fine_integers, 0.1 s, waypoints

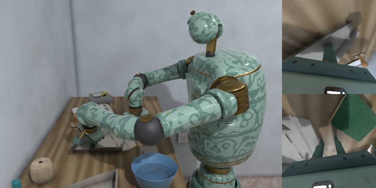R 399 -24 864, -6 -3 -100, -93 -37 6, 34. L 599 60 866, 5 -43 -90, 75 -58 32, 0. Base. Camera 426 1004 1426, -4 -94 -33, -100 4 1
39911,-2442,86376,25591,-17256,-530,3392,59864,6039,86637,24626,11387,-1879,0,0,0,0

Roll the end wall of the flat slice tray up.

40933,-1970,86355,25594,-17260,-556,3478,59860,5998,85946,24677,11430,-1977,0,20,32,-1
